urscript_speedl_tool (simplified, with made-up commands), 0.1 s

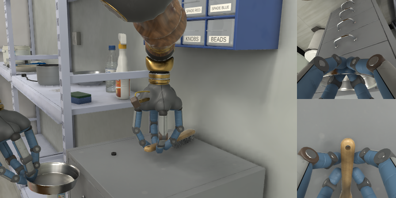R 30 307 815, -1 100 -1, -17 1 99, 27, tips 0 -23 177, 25 2 178, 2 23 178, -23 0 177. L -310 355 713, 41 91 -2, -68 31 66, 4, tips 0 12 178, 11 0 179, -1 -11 179, -10 -1 179. Camera 350, 0 21 98, 100 -1 0

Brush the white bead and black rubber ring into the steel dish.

right: speedl(in_tool([-0.054, 0.039, -0.008, 0.17, -0.23, -0.65]), a=5)
right: rq_move(240)
right: set_thumb([0.000, 0.000, 0.000])
right: set_index([0.000, 0.000, 0.000])
right: set_middle([-0.011, -0.010, -0.012])
right: set_ring([0.000, 0.000, 0.000])
left: speedl(in_tool([0.000, 0.000, 0.000, 0.00, 0.00, 0.00]), a=5)
left: rq_move(255)
left: set_thumb([0.000, 0.000, 0.000])
left: set_index([0.000, 0.000, 0.000])
left: set_middle([0.000, 0.000, 0.000])
left: set_ring([0.000, 0.000, 0.000])
